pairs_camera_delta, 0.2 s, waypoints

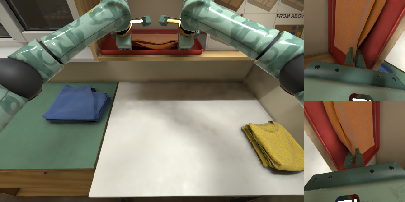R 121 -250 564, 1 -3 100, 0 -100 -3, 8. L -100 -248 567, 0 -2 100, 1 100 2, 9. Base. Head 0 46. Camera 1361, 0 -70 -72

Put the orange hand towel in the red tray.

R: position x=+1 y=+3 z=+1 rotation rx=-0.2 ry=+0.1 rz=+0.0 grip=-2 | L: position x=+0 y=+3 z=+1 rotation rx=-0.3 ry=+0.0 rz=+0.0 grip=-1 | base forward=+0 left=+0 turn_left=+0.0
